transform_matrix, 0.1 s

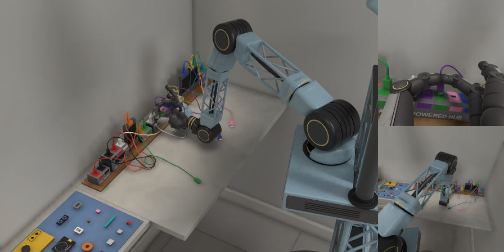R 795 -379 915, 94 -33 8, -34 -92 20, 0, tips 0 -11 159, 30 95 176, 0 8 161, -30 96 176. Base. Camera 122 1434 2290, 22 -76 -61, -96 -27 -2
matrix: -0.008 -0.341 0.940 0.795 0.218 -0.918 -0.331 -0.379 0.976 0.202 0.082 0.915; gripper: 0.000; thumb: 0.000 -0.011 0.159; index: 0.030 0.095 0.176; middle: 0.000 0.008 0.161; ring: -0.030 0.096 0.176
base: 0.000 0.000 0.000

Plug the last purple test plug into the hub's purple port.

matrix: -0.007 -0.343 0.939 0.797 0.221 -0.917 -0.333 -0.380 0.975 0.205 0.082 0.912; thumb: 0.000 0.010 0.143; middle: 0.000 -0.026 0.133; ring: -0.030 0.095 0.176
